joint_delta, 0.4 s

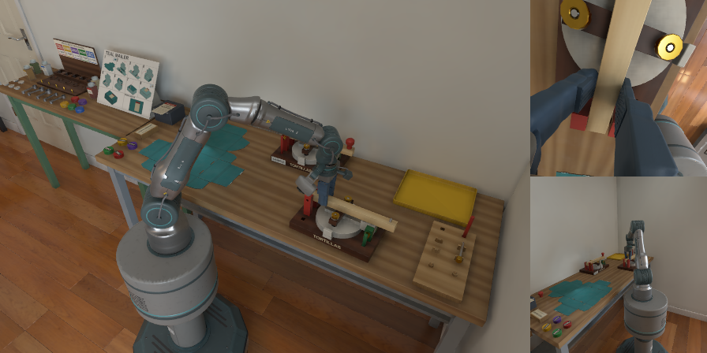R joints 47 24 93 0 62 -142, 409 -410 105, 0 -1 -100, -100 -8 0, 27. Torso joints 62. Base. Camera -465 -873 987, 60 50 -62, 62 -78 -2

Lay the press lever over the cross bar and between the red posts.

R500501502499497500510 B500500500
